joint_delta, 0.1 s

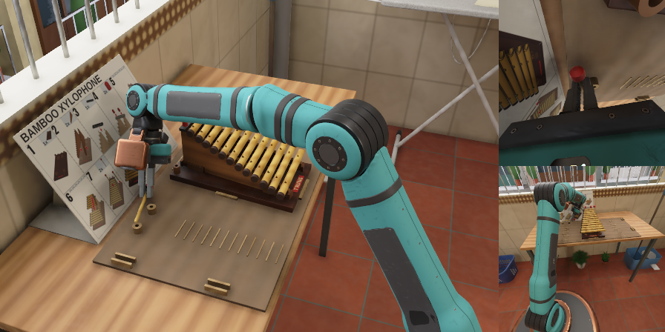R joints 31 31 76 26 93 -128, 811 -337 818, -4 54 -84, -100 -7 1, 7. Camera 432 609 1646, 10 -79 -60, -99 -13 0

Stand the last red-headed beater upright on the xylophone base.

R487478491442483536494
